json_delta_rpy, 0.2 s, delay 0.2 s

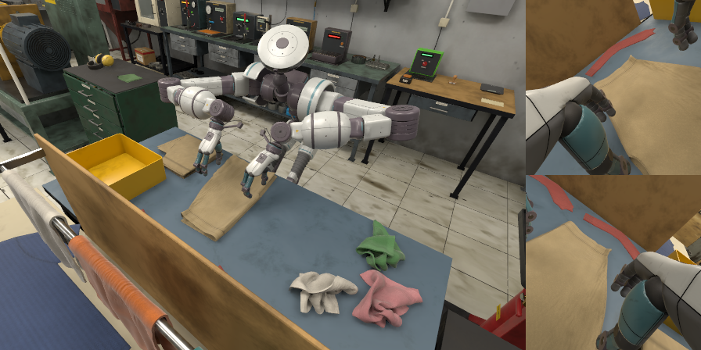R 686 -4 91, 2 1 -100, 100 9 2, 80, tips 21 8 153, 30 108 154, 5 108 154. L 662 232 85, 0 0 -100, -100 10 0, 80, tips 21 -8 153, 30 -108 155, 6 -108 155. Base. Camera 1371 751 825, -65 -45 -61, -60 80 5

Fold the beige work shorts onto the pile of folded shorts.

{"right": {"position": {"x": -0.5, "y": 0.2, "z": -14.8}, "rotation": {"roll": 0.1, "pitch": 0.1, "yaw": -0.3}}, "left": {"position": {"x": 0.8, "y": -1.4, "z": -13.5}, "rotation": {"roll": 0.0, "pitch": 0.2, "yaw": 0.2}, "grip": 0.68}}
